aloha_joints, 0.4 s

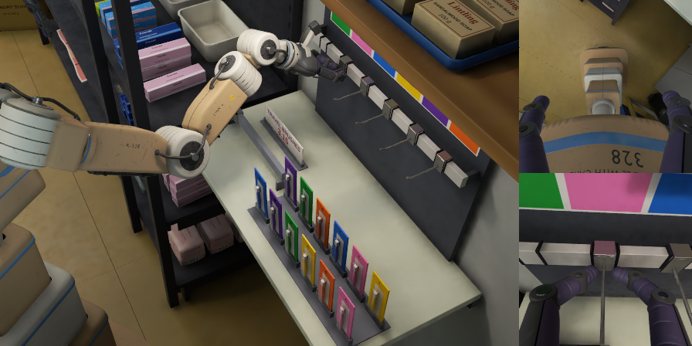R joints 46 28 -6 70 7 -64 113, 640 -578 267, 68 -50 -53, -59 -81 1, 14, tips 0 -16 146, 0 14 146. L joints 161 -15 -120 82 -35 73 -63, 283 -26 437, 0 0 -100, 0 -100 0, 126, tips 0 75 146, 0 -74 147. Torso joints 605. Base. Camera -442 -917 1124, 61 30 -73, 45 -89 1
[2.811, -0.254, -2.087, 1.432, -0.616, 1.273, -1.101, 1.00, 0.000, 0.075, 0.146, 0.000, -0.074, 0.147, 0.805, 0.488, -0.099, 1.221, 0.128, -1.122, 1.971, 0.11, 0.000, -0.016, 0.146, 0.000, 0.014, 0.146, 0.605, 0.000, 0.000, 0.000]

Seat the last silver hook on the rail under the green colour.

[2.811, -0.254, -2.087, 1.432, -0.616, 1.273, -1.101, 1.00, 0.000, 0.075, 0.146, 0.000, -0.074, 0.147, 0.801, 0.489, -0.097, 1.237, 0.130, -1.134, 1.970, 0.15, 0.000, -0.019, 0.146, 0.000, 0.018, 0.147, 0.605, 0.000, 0.000, 0.000]
